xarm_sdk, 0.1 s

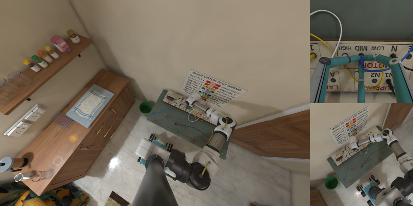R 632 -102 832, 5 0 -100, 49 87 2, 9, tips 0 -10 199, 8 5 200, -11 6 200. Base. Camera 32 22 1991, 37 20 -91, 46 -89 0
arm.set_servo_cartesian([632.2, -102.2, 831.8, 178.7, 2.7, 150.6])
arm.set_gripper_position(42)
arm.move_thumb(0.0, -10.2, 199.3)
arm.move_index(8.4, 5.3, 199.5)
arm.move_middle(-10.6, 5.8, 199.8)
base.move(0.0, 0.0, 0.0)

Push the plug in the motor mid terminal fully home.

arm.set_servo_cartesian([631.5, -102.9, 826.5, 178.7, 2.7, 150.6])
arm.set_gripper_position(34)
arm.move_thumb(0.0, 6.5, 192.6)
arm.move_index(-11.2, -6.8, 190.0)
arm.move_middle(12.1, -6.3, 189.8)
base.move(-0.1, 0.1, 0.0)
